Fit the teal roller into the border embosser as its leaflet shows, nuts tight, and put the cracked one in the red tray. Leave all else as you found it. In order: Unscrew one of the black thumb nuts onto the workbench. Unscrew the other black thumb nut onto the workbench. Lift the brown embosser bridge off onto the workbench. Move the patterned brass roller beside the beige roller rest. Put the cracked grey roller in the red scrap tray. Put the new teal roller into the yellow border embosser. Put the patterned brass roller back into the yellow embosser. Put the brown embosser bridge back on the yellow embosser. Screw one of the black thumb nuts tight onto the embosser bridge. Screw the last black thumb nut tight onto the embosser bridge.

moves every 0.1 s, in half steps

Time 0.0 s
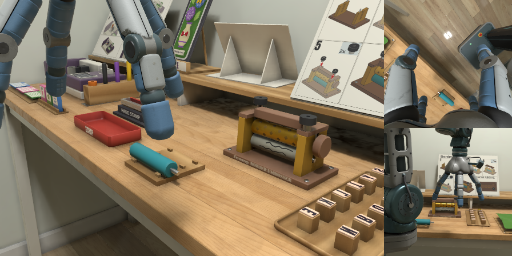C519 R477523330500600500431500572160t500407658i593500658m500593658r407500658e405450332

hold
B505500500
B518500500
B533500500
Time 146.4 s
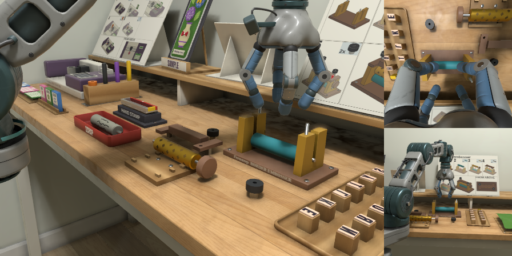C519 R540541406500600500509500600062t500459657i540500657m500540657r460500657e472482382

R438464505
R411482508
R397496508
R391506509
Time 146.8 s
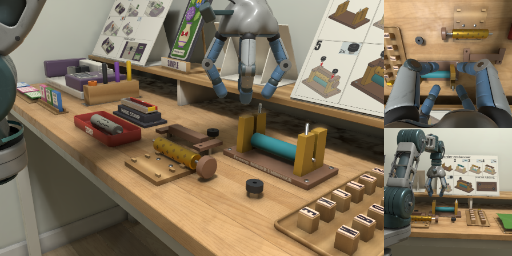C519 R520538408501600500509500600062t500459657i540500657m500540657r460500657e457470378

R393512507e425462463
R401520507
R413526506
R435526508
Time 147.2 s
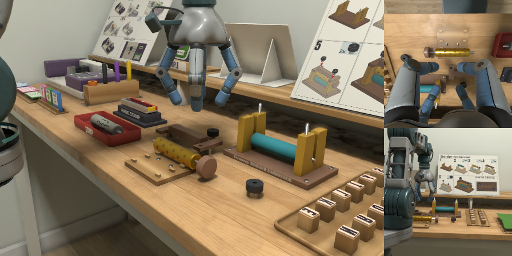C519 R500542409501600500509500600062t500459657i540500657m500540657r460500657e442463371

R458524505
R480516501
R494508500
R500504500
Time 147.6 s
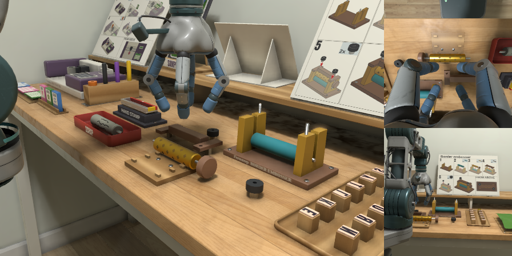C519 R497545410500600500509500600062t500459657i540500657m500540657r460500657e439462370

R500502500
hold
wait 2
R491516492
R481534482
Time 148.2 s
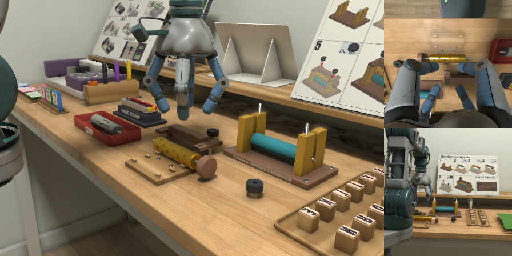C519 R496546410500600500509500600062t500459657i540500657m500540657r460500657e439462369

R478556480
R481572482
R488570489
R494554495
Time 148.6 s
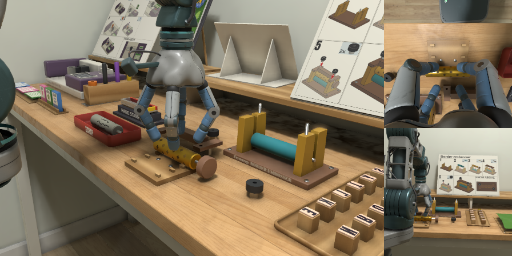C519 R492560406500600500509500600062t500459657i540500657m500540657r460500657e440462369

R499536499
R500526500
R500514500
hold
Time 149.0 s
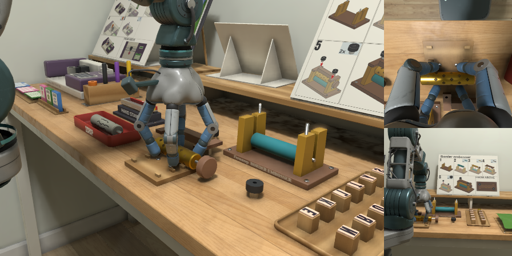C519 R492567405500600500509500600062t500459657i540500657m500540657r460500657e442463370

hold
Rt500505500i494500500m500495500r505500500
Rt500511500i488500500m500489500r511500500
Rt500511500i488500500
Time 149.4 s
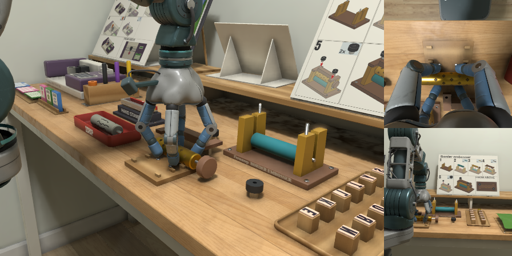C519 R492567405500600500509500600049t500466657i534500658m500534657r466500657e442463370

Rt500512500i488500500m500489500r511500500
R501500501t500501500i498500499m500499500r501500500
Rt500505497i490500495m500492496r509500496
Rt500511494i481500491m500483492r517500492
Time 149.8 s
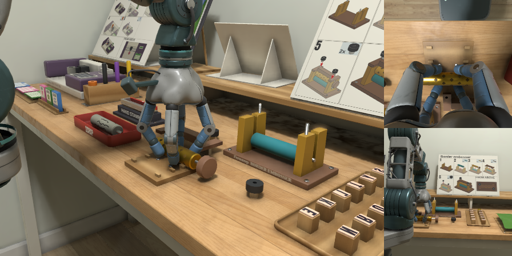C519 R492567405500600500509500600044t500469657i531500658m500531657r469500657e442463370

Rt500515493i476500489m500478490r522500490
hold
hold
Ri478500490
Rt500513495
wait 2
R501482501
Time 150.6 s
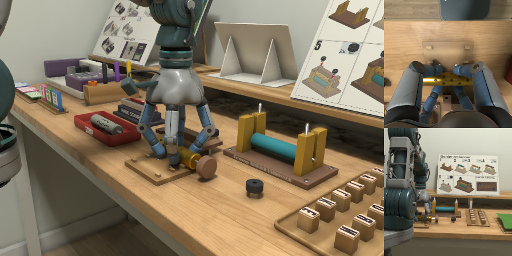C519 R492566405500600500509500600042t500470657i530500657m500530656r470500657e442463370

R504462501
R511438500
R525420499
R548418501
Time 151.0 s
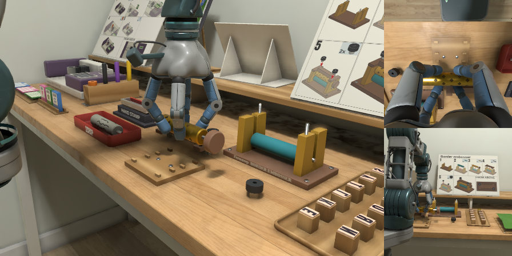C519 R496553405500600500509500600042t500470657i530500657m500530656r470500657e440462368

R571426503
R588438502
R593444502500500500500
R596452502
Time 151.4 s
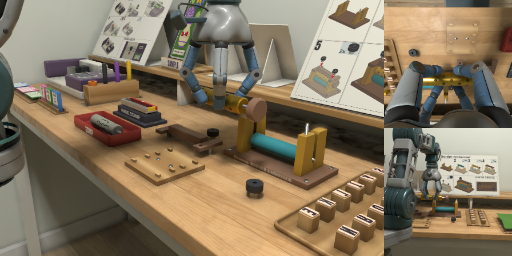C519 R514539406499600500509500600042t500470657i530500657m500530656r470500657e449465373

R599460502
R602472502
R601486503
R582510502
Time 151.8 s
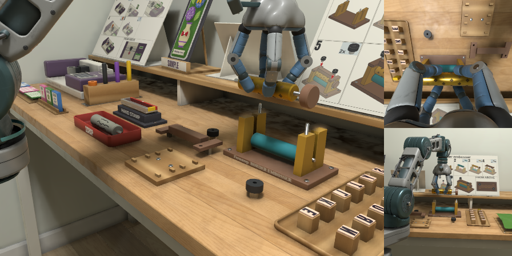C519 R533535406499600500509501600042t500470657i530500657m500530656r470500657e467476380

R560532503e545546525
R531548502e519520512
R511554502
R503546500
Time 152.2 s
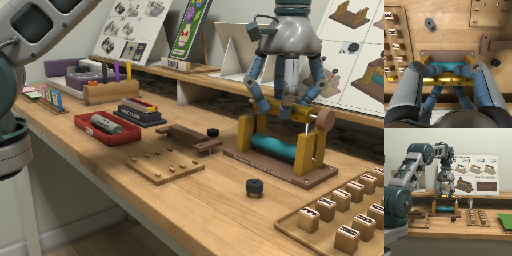C519 R541546406499600500509500600042t500470657i530500657m500530656r470500657e473483383

R500534500
R499526501
R499522501
R500512500
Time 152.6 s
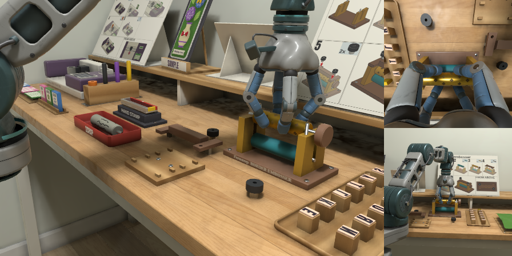C519 R541552406499600500509500600042t500470657i530500657m500530656r470500657e473483383

hold
hold
R499508501
R499520501
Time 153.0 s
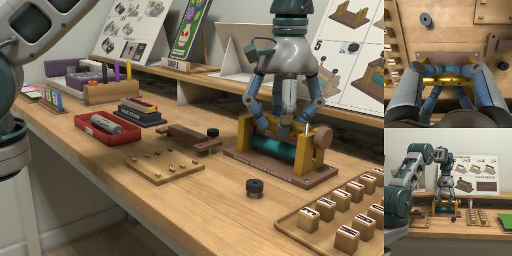C519 R541554406500600500509500600042t500470657i530500657m500530656r470500657e473483383

R500522500
R500518500t500510496i483500493m500485493r516500493
Rt500503499i494500498m500495498r506500498
Rt500499500i501500500m500501500r499500500
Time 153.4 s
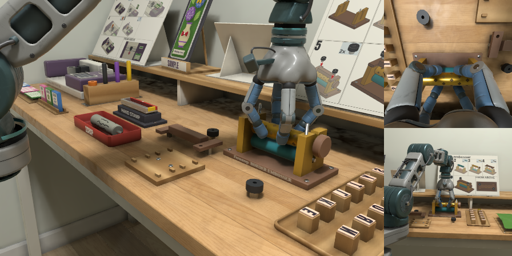C519 R541557406500600500509500600044t500469657i531500657m500532657r469500657e473483383

Rt500497500i503500500m500503500r497500500
Rt500495500i505500500m500505500r495500500
Rt500492500i508500500m500508500r492500500
Rt500492501i509500500m500508501r492500501
Rt500496501i505500500m500504501r496500501
